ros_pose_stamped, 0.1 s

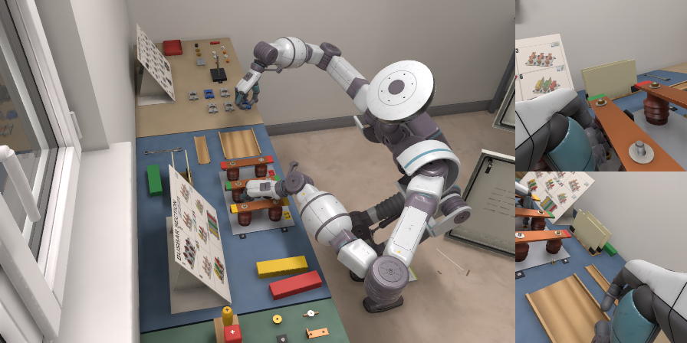R 661 -417 161, 0 0 -100, 91 42 0, 7, tips 24 39 133, 26 78 136, 8 54 93. L 736 34 33, 21 -42 -88, -96 7 -26, 0, tips 30 -55 100, 26 -60 154, 8 -55 93. Base. Camera 988 1241 1262, -17 -73 -66, -98 21 2
right_pose: {position: {x: 0.6608, y: -0.4169, z: 0.1607}, orientation: {x: 0.539, y: 0.842, z: -0.001, w: 0.001}}
right_gripper: {position: 0.0066}
right_thumb: {thumb_x: 0.0243, thumb_y: 0.0388, thumb_z: 0.1331}
right_index: {index_x: 0.0264, index_y: 0.0777, index_z: 0.1356}
right_middle: {middle_x: 0.0082, middle_y: 0.0541, middle_z: 0.0932}
left_pose: {position: {x: 0.7362, y: 0.0336, z: 0.0330}, orientation: {x: 0.639, y: -0.730, z: 0.233, w: 0.061}}
left_gripper: {position: 0.0000}
left_thumb: {thumb_x: 0.0299, thumb_y: -0.0547, thumb_z: 0.0997}
left_index: {index_x: 0.0260, index_y: -0.0603, index_z: 0.1539}
left_middle: {middle_x: 0.0085, middle_y: -0.0546, middle_z: 0.0929}
base: {forward: 0.0000, left: 0.0000, turn_left: 0.000}

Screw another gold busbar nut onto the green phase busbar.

right_pose: {position: {x: 0.6608, y: -0.4170, z: 0.1607}, orientation: {x: 0.539, y: 0.842, z: -0.001, w: 0.001}}
right_thumb: {thumb_x: 0.0244, thumb_y: 0.0388, thumb_z: 0.1330}
right_index: {index_x: 0.0263, index_y: 0.0777, index_z: 0.1356}
right_middle: {middle_x: 0.0082, middle_y: 0.0542, middle_z: 0.0932}
left_pose: {position: {x: 0.7365, y: 0.0327, z: 0.0310}, orientation: {x: 0.639, y: -0.730, z: 0.233, w: 0.061}}
left_thumb: {thumb_x: 0.0303, thumb_y: -0.0549, thumb_z: 0.0995}
left_index: {index_x: 0.0262, index_y: -0.0586, index_z: 0.1536}
left_middle: {middle_x: 0.0081, middle_y: -0.0548, middle_z: 0.0929}
base: {forward: 0.0001, left: 0.0000, turn_left: 0.000}
